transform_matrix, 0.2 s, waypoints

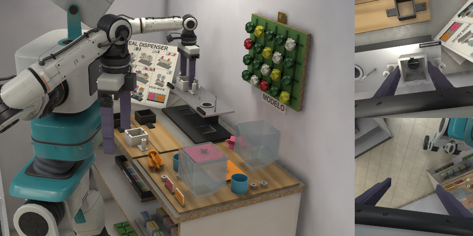R 301 -345 381, 0 0 -100, 0 100 0, 128. L 310 669 170, 0 0 -100, -55 83 0, 71. Base. Camera 626 -1389 908, -16 90 -40, 98 18 2
right matrix: -1.000 0.000 0.000 0.301 0.000 1.000 0.000 -0.345 0.000 0.000 -1.000 0.381; gripper: 0.128
left matrix: -0.832 -0.555 -0.005 0.310 -0.555 0.832 -0.003 0.669 0.006 0.000 -1.000 0.170; gripper: 0.071
base: 0.000 0.000 0.000

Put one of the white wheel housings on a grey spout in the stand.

right matrix: -1.000 0.001 0.001 0.301 0.001 1.000 0.000 -0.345 -0.001 0.000 -1.000 0.380
left matrix: -0.832 -0.555 -0.002 0.310 -0.555 0.832 -0.003 0.669 0.004 -0.001 -1.000 0.162; gripper: 0.061
